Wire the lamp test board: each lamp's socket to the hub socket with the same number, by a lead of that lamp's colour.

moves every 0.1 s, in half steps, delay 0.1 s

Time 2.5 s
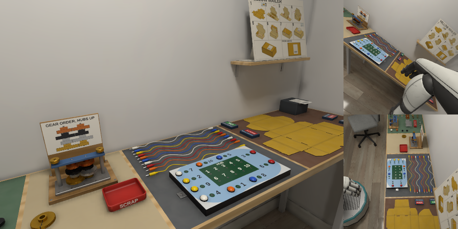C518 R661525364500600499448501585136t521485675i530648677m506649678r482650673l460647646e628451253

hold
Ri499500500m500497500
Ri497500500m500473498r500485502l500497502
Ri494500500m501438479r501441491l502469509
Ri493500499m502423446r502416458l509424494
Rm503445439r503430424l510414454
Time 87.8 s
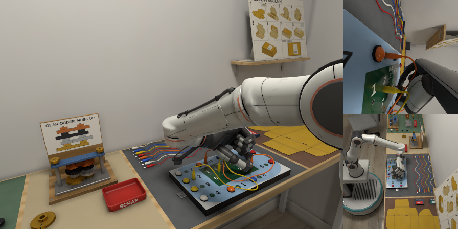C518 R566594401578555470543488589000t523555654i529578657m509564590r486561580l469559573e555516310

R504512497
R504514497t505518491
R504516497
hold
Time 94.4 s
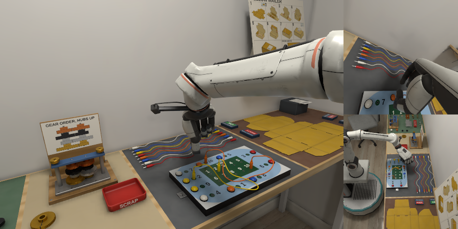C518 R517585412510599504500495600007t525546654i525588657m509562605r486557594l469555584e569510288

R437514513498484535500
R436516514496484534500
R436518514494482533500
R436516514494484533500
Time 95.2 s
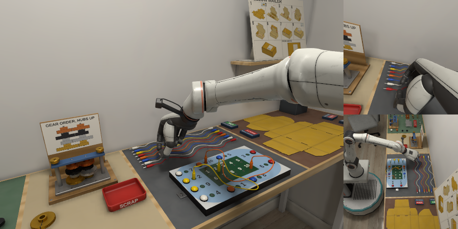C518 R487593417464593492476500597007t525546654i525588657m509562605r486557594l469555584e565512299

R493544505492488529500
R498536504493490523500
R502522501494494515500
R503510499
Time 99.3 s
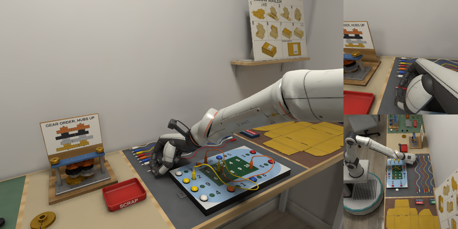C518 R481605409447583483468499595000t525552654i526577656m509561596r486557587l470557578e565513303

hold
Rm500501496r499501496l500501497
hold
R501500498500500496500
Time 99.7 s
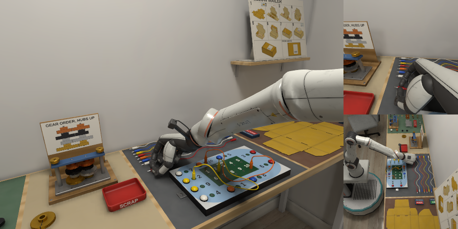C518 R481605409447583483468499595000t525552654i526577656m509561592r486558583l470558574e565513303

R499492497503500490500m500502498r500502498
R501480494506502485500
R504468493509504478500t500505498l500500499
R510460480511506474500t500506498
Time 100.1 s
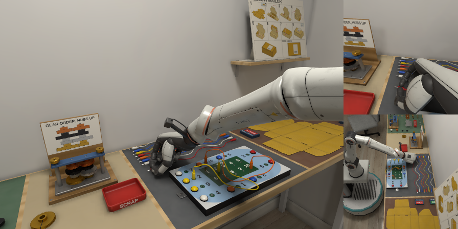C518 R481604409452587485469500595000t525553654i526577656m509564589r486560580l469559573e565512301

R522454462510506472500r499501499
R533450445510504472500
R543448434510504472500
R547446427509506469500
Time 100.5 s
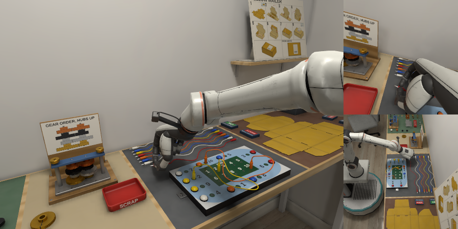C518 R486595402470595493473498596000t525553655i526577657m509564589r485561579l469559572e569510289

R548446426508506468500
R548448426508506468500
R549448426508506468500
R549450431506506467500
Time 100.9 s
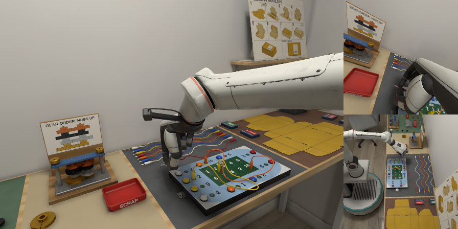C518 R498584387491600502477496597000t525553655i526577657m509564589r485561579l469559572e579510274

R551456441505506464500
R552466457506506463500
R554478483506506463500
R554492505506508463500
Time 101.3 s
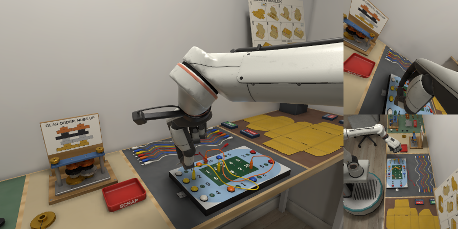C518 R510575375515598509481494598000t525553655i526577657m509564589r485561579l469559572e588512268

R553502523506510463500
R551506531506508463500
R552508534504508462500
R553510532507510461500
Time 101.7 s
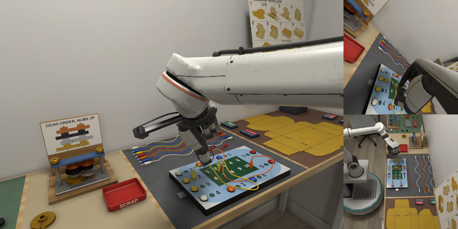C518 R522573378541590513485493599000t525553655i526577657m509564589r485561579l469559572e585511272

R550516530507510461500
R543528527506508463500
R528544519506508467500
R515556510504508471500
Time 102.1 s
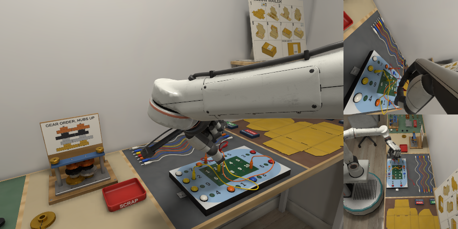C518 R534576385564576513489492599000t525553655i526577657m509564589r485561579l469559572e578510278

R507558504504506475500
R502548501503504481500
R503534499502502488500
R503520499502502492500
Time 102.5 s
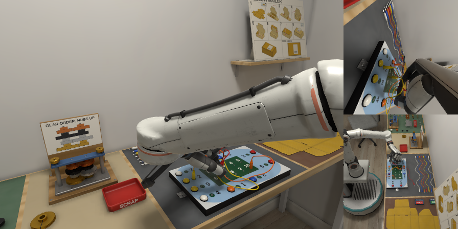C518 R536587386577562512492491599000t525553655i526577657m509564589r485561579l469559572e569510286

Ri501494497
R501502498t500505498i501495498
Rt500503499i501496499m500500501l501500501
Ri501497499m500499503r500499502l501499502
